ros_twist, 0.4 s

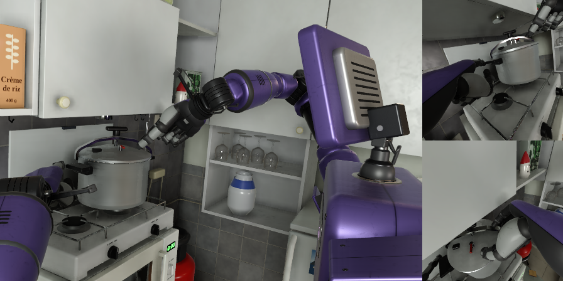R 760 -299 261, 65 29 -70, 39 -92 -2, 61, tips 26 22 218, 26 142 220, 11 76 130, -17 70 115, -37 68 104. L 854 -21 60, 8 -62 -78, -68 54 -49, 0, tips 56 -145 148, 45 -247 175, 10 -71 111, -17 -66 103, -38 -66 96. Camera 164 842 478, 29 -95 -15, -95 -31 10

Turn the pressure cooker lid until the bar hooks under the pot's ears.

right_twist: {linear: {x: 0.038, y: -0.006, z: -0.073}, angular: {x: -0.01, y: 0.01, z: 0.17}}
right_gripper: {position: 0.060}
right_thumb: {thumb_x: 0.000, thumb_y: 0.000, thumb_z: 0.000}
right_index: {index_x: 0.000, index_y: 0.000, index_z: 0.000}
right_middle: {middle_x: 0.000, middle_y: 0.000, middle_z: 0.000}
right_ring: {ring_x: 0.000, ring_y: 0.000, ring_z: 0.000}
right_little: {little_x: 0.000, little_y: 0.000, little_z: 0.000}
left_twist: {linear: {x: 0.000, y: -0.002, z: 0.000}, angular: {x: 0.00, y: 0.00, z: 0.00}}
left_gripper: {position: 0.000}
left_thumb: {thumb_x: 0.000, thumb_y: 0.000, thumb_z: 0.000}
left_index: {index_x: 0.004, index_y: -0.005, index_z: -0.005}
left_middle: {middle_x: 0.000, middle_y: 0.000, middle_z: 0.000}
left_ring: {ring_x: 0.000, ring_y: 0.000, ring_z: 0.000}
left_little: {little_x: 0.000, little_y: 0.000, little_z: 0.000}
